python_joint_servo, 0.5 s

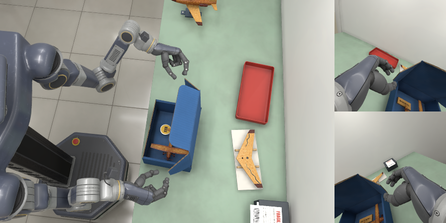R joints -16 25 5 131 -2 -91 68, 493 -93 229, 53 67 -53, 79 -62 1, 26, tips 15 26 124, 24 67 125, 7 67 125, -10 40 66, -21 39 60. L joints 45 35 -9 111 51 -89 45, 520 298 225, 44 -73 -53, -86 -52 0, 26, tips 15 -27 124, 24 -67 125, 6 -67 125, -10 -40 66, -21 -39 60. Torso joints 503. Base. Camera 532 -238 1224, -4 36 -93, 99 10 0
right.servo_j([-0.283, 0.439, 0.088, 2.286, -0.040, -1.580, 1.185])
right.gripper.move(0.026)
right.move_thumb(0.015, 0.026, 0.124)
right.move_index(0.024, 0.067, 0.125)
right.move_middle(0.007, 0.067, 0.125)
right.move_ring(-0.010, 0.040, 0.066)
right.move_little(-0.021, 0.039, 0.060)
left.servo_j([0.782, 0.611, -0.163, 1.933, 0.884, -1.558, 0.782])
left.gripper.move(0.026)
left.move_thumb(0.015, -0.027, 0.124)
left.move_index(0.024, -0.067, 0.125)
left.move_middle(0.006, -0.067, 0.125)
left.move_ring(-0.010, -0.040, 0.066)
left.move_little(-0.021, -0.039, 0.060)
torso.move(0.503)
base.move(0.000, 0.000, 0.000)

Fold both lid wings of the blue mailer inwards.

right.servo_j([-0.305, 0.469, 0.071, 2.232, -0.073, -1.558, 1.208])
right.move_thumb(0.015, 0.027, 0.124)
right.move_index(0.024, 0.068, 0.125)
right.move_middle(0.007, 0.068, 0.125)
right.move_ring(-0.010, 0.040, 0.065)
right.move_little(-0.021, 0.039, 0.059)
left.servo_j([0.750, 0.621, -0.180, 1.923, 0.851, -1.533, 0.806])
left.gripper.move(0.025)
left.move_thumb(0.015, -0.026, 0.124)
left.move_ring(-0.010, -0.041, 0.066)
left.move_little(-0.021, -0.040, 0.060)
